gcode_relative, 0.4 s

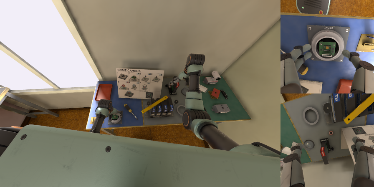R 573 -239 261, 0 0 -100, 0 100 0, 126, tips 0 -75 146, 12 74 147, -12 74 147. L 347 261 46, 1 -2 -100, -17 98 -2, 81, tips 0 48 142, 12 -50 143, -12 -50 143. Base. Camera 121 8 839, 51 6 -85, 12 -99 0

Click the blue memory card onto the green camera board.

T2 G91 G1 X0.0 Y0.0 Z0.0 A0.0 B0.0 C0.0 S125.6
T2 M100 (thumb) 0.0 10.9 -0.2
T2 M100 (index) 0.0 -11.3 0.0
T2 M100 (middle) 0.0 -12.1 0.0
